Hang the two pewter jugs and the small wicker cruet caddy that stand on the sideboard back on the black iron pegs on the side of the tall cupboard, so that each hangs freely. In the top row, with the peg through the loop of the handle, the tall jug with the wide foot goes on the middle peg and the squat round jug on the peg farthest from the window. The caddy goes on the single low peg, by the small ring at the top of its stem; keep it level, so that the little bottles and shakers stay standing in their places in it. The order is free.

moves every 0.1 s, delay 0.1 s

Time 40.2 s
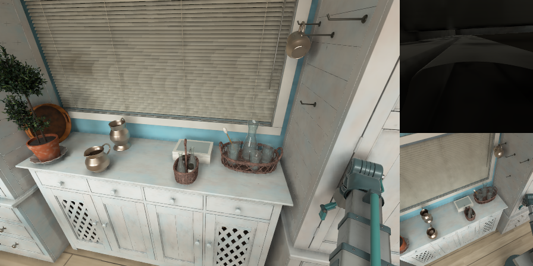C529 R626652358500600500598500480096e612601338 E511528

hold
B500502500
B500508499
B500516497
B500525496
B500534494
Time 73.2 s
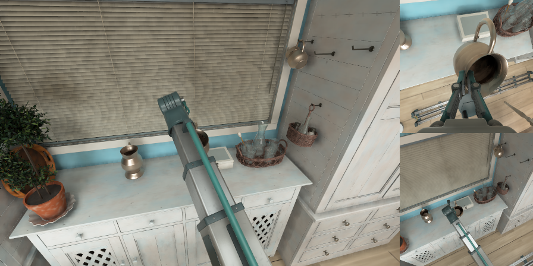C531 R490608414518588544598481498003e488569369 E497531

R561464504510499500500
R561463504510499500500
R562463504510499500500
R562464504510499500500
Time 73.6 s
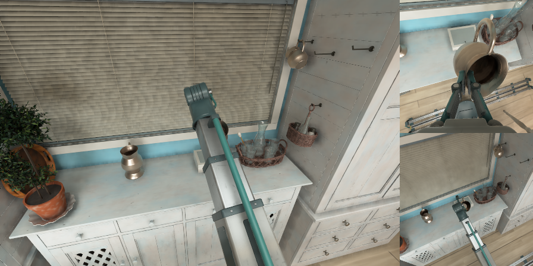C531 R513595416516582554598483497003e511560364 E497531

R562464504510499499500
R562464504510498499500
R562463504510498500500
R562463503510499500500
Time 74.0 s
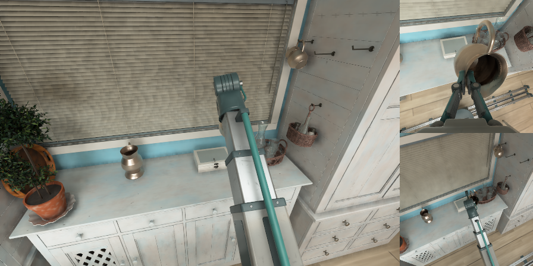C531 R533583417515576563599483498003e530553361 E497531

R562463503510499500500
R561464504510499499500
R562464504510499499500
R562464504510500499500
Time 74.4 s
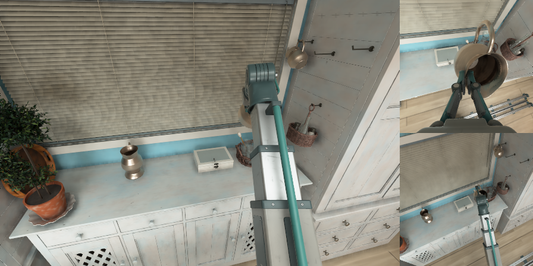C531 R554571419512569571599484498003e548546358 E497531

R562463504510500500500
R562463504510500500500
R562463504510499499500
R562463503510499499500
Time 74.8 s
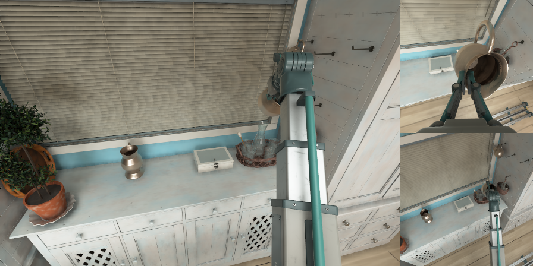C531 R575559420511561578599485497003e566540357 E497531

R562464503510499499500
R562465504510500500500
R563468506509500500500
R565471508508500499500
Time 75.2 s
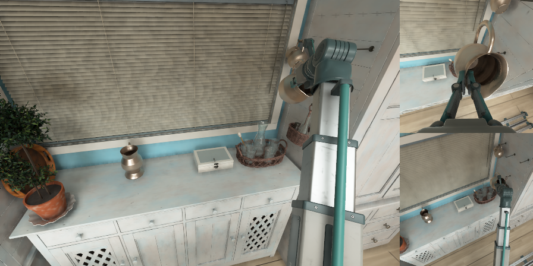C531 R596548421510553584599485497003e585533356 E497531

R566474509506500499500
R566477510
R562481510
R556485510
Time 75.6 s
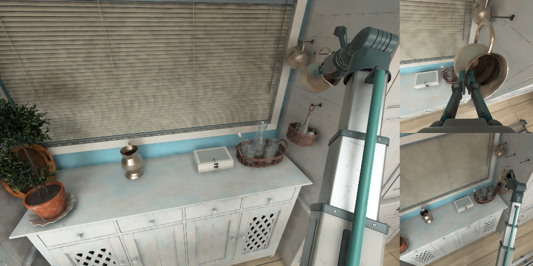C531 R615540424510548587599485497003e600529358 E497531

R545490508
R532493506
R519496503
hold
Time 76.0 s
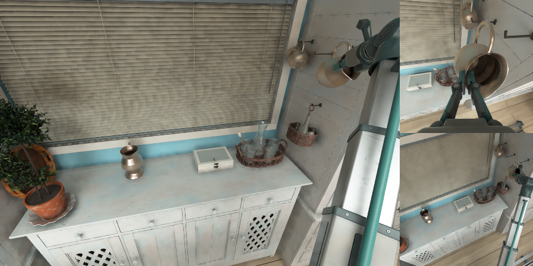C531 R632536427510548587599485497003e616524362 E497531

R502498500
hold
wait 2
R500499499502500500500
R499498499
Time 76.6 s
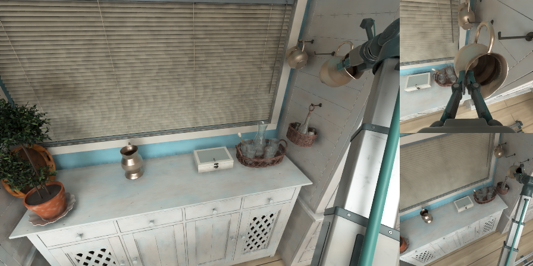C531 R634536427510548587599485497003e617524362 E497531

hold
hold
R509497499501498499500
R519495499501497499500
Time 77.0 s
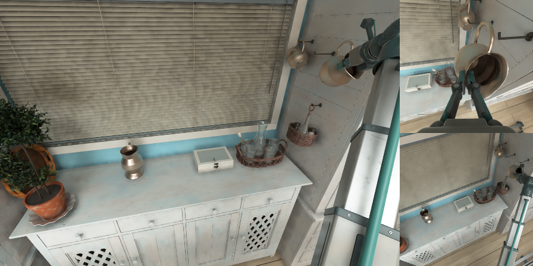C531 R634536427510547587599485497003e617524362 E497531

R529495501501497499500
R532496503
R531499505
R529501506
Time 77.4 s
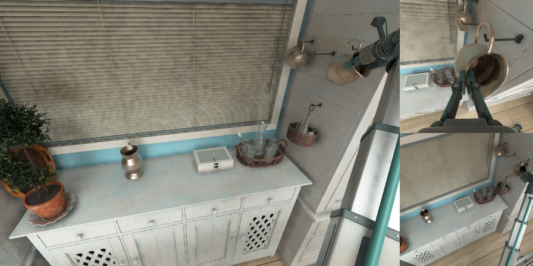C531 R642535428507547588599485500003e625523362 E497531

R523506504
R516510502
R507514501
R501514500
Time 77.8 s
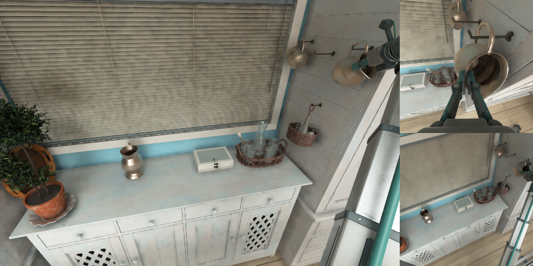C531 R650537429507547588599485500003e632524364 E497531

R499512500502500500500
R499508501504500500500
R499505502505500500500
R499502502506500501500
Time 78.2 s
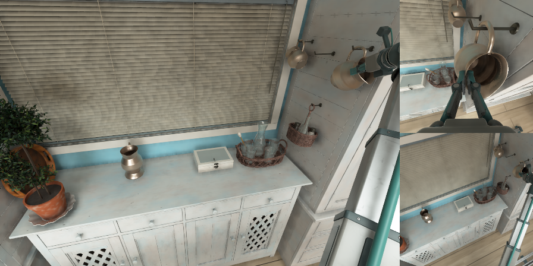C531 R650541430507545589599485499003e633530363 E497531

R499502502505500501500
R499501502504500501500
R500501501503500500500
hold
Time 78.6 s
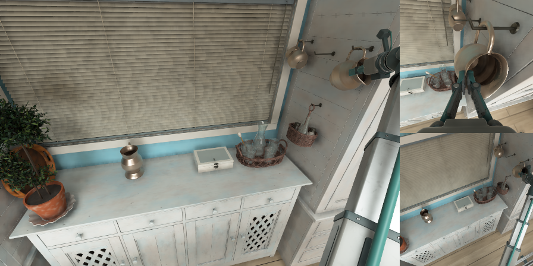C531 R650542431507541591599487498003e633533363 E497531

hold
hold
R500500500500500500524
hold
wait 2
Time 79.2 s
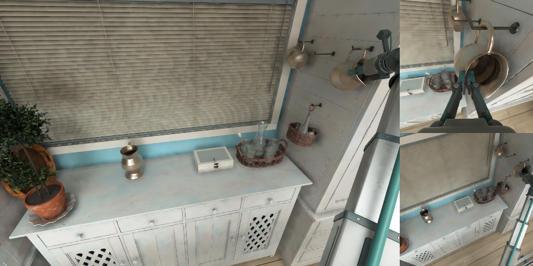C531 R650542431507541591599487498009e633533363 E497531

hold
hold
hold
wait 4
R500501501
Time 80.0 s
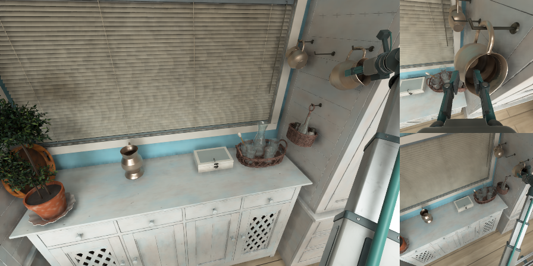C531 R650542431507540591599486498030e633533363 E497531

hold
hold
R500500500
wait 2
R500496490
R498491479
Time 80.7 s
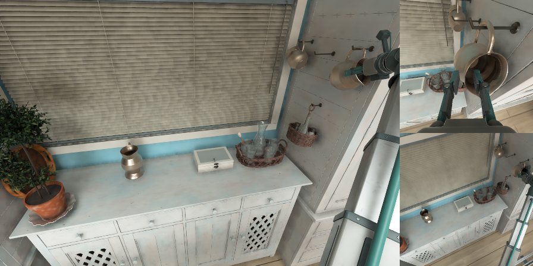C531 R650542431507540591599486498030e633533363 E497531

R491485466
R481484460500500500514
R463489466
R446499477499499500500
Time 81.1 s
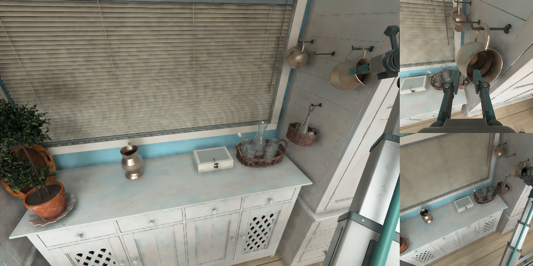C531 R646538420507540591599486498031e627530352 E497531

R435510491497499499500
R431520500495499499500
R432526507494499498500
R433529510494499498500
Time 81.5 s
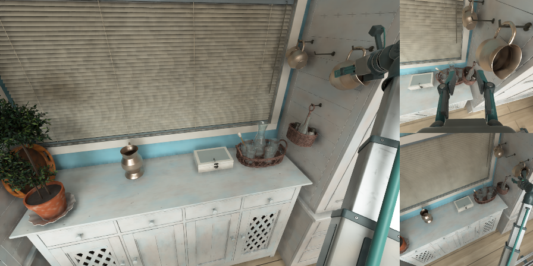C531 R625541417507543590599486500044e608533351 E497531

R433529511493498498500
R433530511493498499500
R433530511493498499500
R434530511493499499500
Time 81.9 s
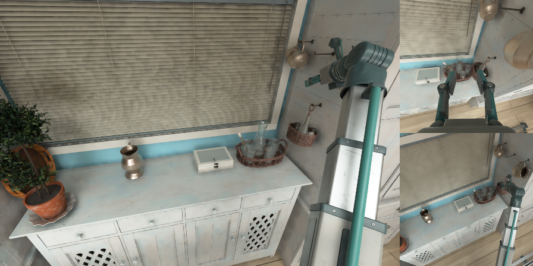C531 R603551421506550586599484502044e588539355 E497531

R434530511493499498500
R434529511493499498500
R434529511494498498500
R434529511494498498500
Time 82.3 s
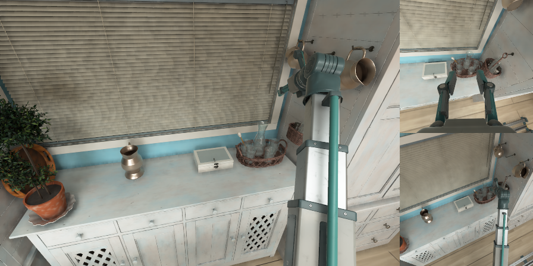C531 R581561425507557582598482504044e569545360 E497531

R433530511493498499500
R433530511493498499500
R433530511493499499500
R434530511493499498500
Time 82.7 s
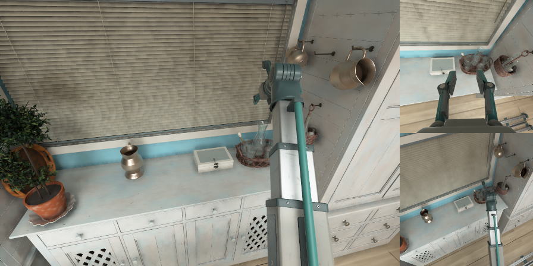C531 R561570428506562578598481507044e555549364 E497531

R434530511493499498500
R434529511493498499500
R434530511493498499500
R434529511494498499500
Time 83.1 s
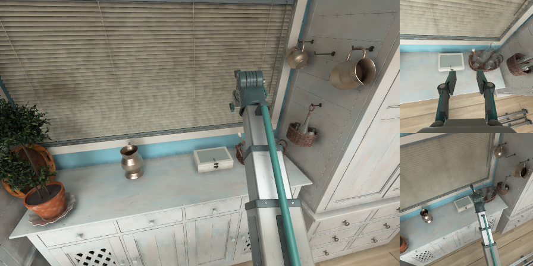C531 R539580432507568573597479510044e536555370 E497531

R433530511494498499500
R433529511493499499500
R433530511493499499500
R434529511493499499500
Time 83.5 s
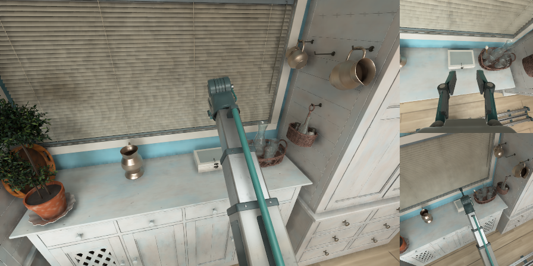C531 R514591437507573567597479513044e512562378 E497531

R434530511493498499500
R434529511493498499500
R434530511493498499500
R434530511493499499500
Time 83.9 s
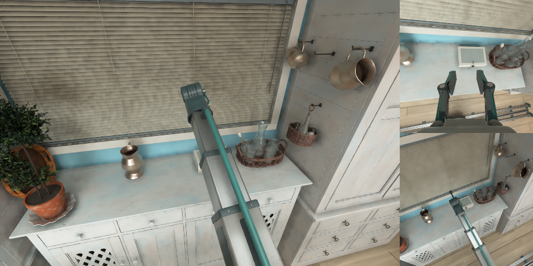C531 R492601441507578562596478517044e493568385 E497531

R434530511493499499500
R433530511493499499500
R433529511493499499500
R433530511493499499500
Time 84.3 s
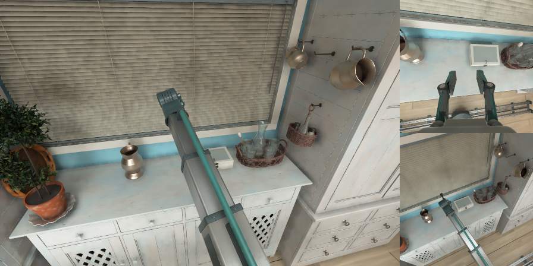C531 R473610444508582556596478519044e478572391 E497531

R434529511493499499500
R434530511493498499500
R434529511494498499500
R434530510493499499500
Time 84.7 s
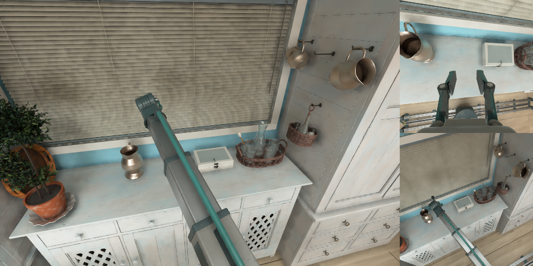C531 R451620448508587549595478522044e457578399 E497531

R434529511493499499500
R433530511493499499500
R433529511493499499500
R434530510493499499500
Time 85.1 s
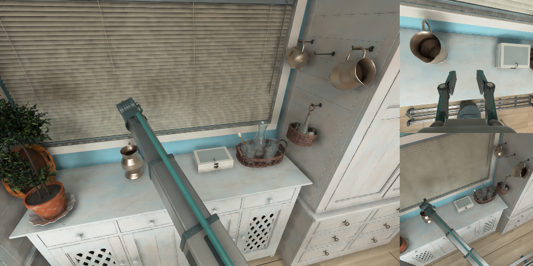C531 R426631452509590542595479525044e431587410 E497531

R434529511493499499500
R434530511494499499500
R435529511494499499500
R439527510494499500500
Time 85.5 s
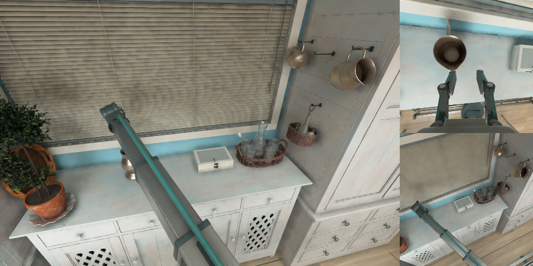C531 R406640456510593535594479527044e415592416 E497531

R450522508495499500500
R463516506496499500500
R479510503
R490505501
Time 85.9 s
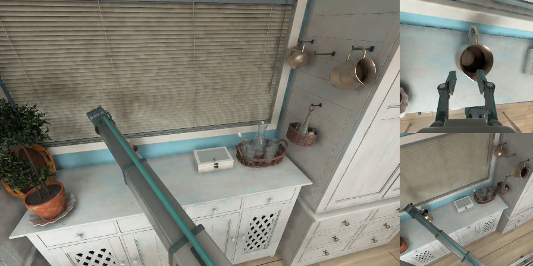C531 R387648459511595529594480529044e396598424 E497531

hold
hold
hold
R501508504
R502516507
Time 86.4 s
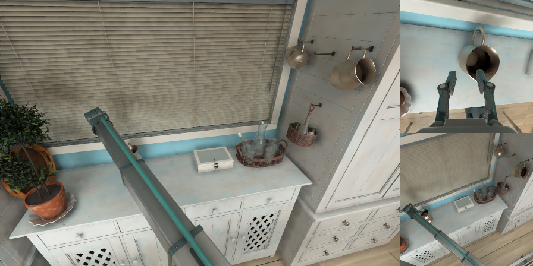C531 R386649459510595529594481530044e396599424 E497531

R503527510499500500500
R503532511499500500486
R503532510
R503528509
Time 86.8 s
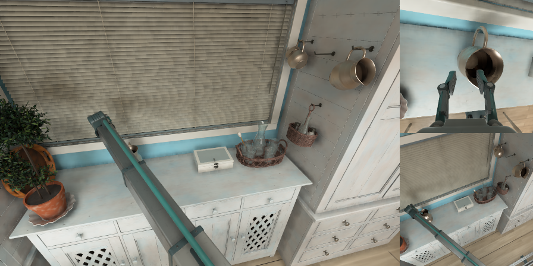C531 R387657462510595528594481530043e396607427 E497531

R502517506
hold
hold
R501501500500500500470
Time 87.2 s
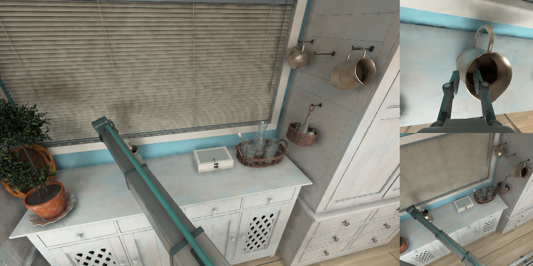C531 R387663464510595528594481530030e397611429 E497531

hold
hold
R500500500
hold
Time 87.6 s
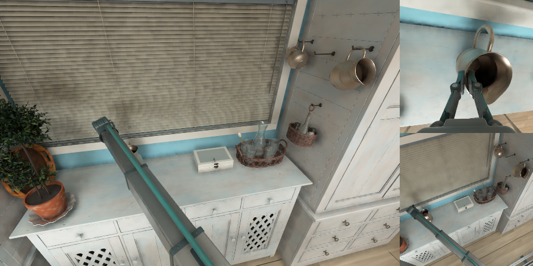C531 R387663464510595528594481530003e397611429 E497531

hold
hold
hold
R500491500
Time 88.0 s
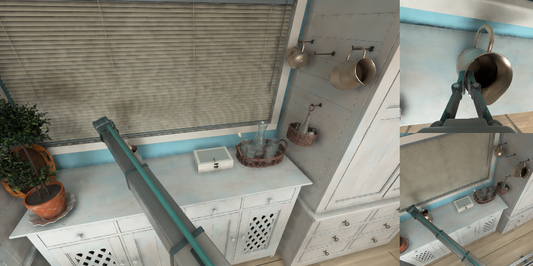C531 R387663464509596528594482530003e397611429 E497531

R500481500501500498500
R500465499
R500455499502500498500
R500454498
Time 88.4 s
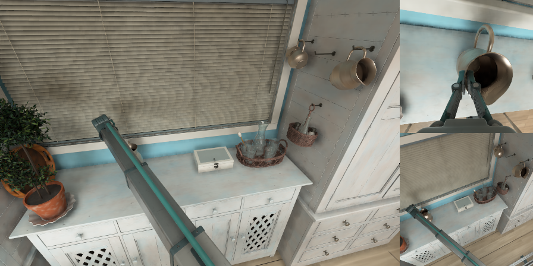C531 R387657464510595528594481530003e397604428 E497531

R500463499
R500477499
R501487500501500499500
R501495500
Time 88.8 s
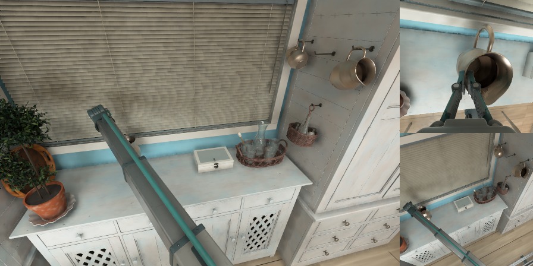C531 R387646464511595529593480530003e397596428 E497531

hold
hold
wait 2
R508494499501501499500
R517489499502501499500
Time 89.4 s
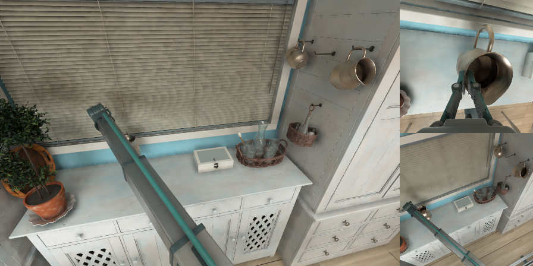C531 R388646464511595529593480529003e397596428 E497531

R532482499503502498500
R544476500504502499500
R553471500505502499500
R559467500505503499500
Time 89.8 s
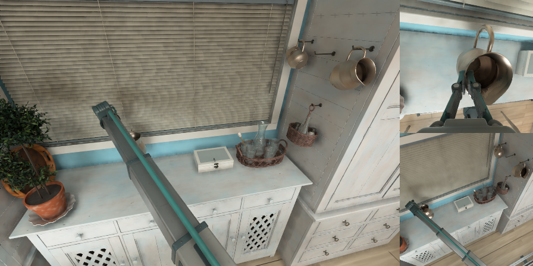C531 R398641464512594531594479527003e404593427 E497531

R563466500506503499500
R564466499506503499500
R565466500506503499500
R564466499505503499500
